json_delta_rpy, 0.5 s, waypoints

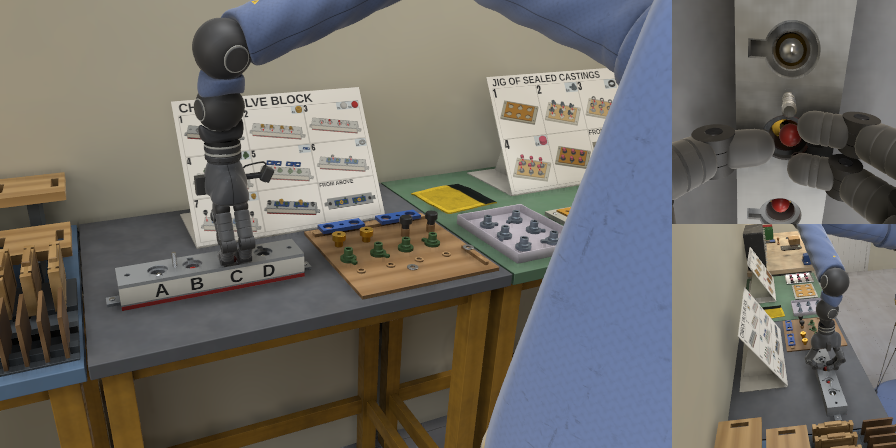R 751 29 50, 1 0 -100, -92 39 -1, 11, tips 0 -18 159, 15 18 160, -15 13 160. Camera -52 579 520, 65 -65 -39, -71 -70 0

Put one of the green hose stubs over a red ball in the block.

{"arm": {"position": {"x": -0.1, "y": 0.0, "z": 0.1}, "grip": 0.11, "thumb": {"thumb_x": 0.0, "thumb_y": -2.3, "thumb_z": 0.0}, "index": {"index_x": 0.0, "index_y": 1.0, "index_z": 0.0}, "middle": {"middle_x": 0.0, "middle_y": 5.7, "middle_z": 0.0}}}
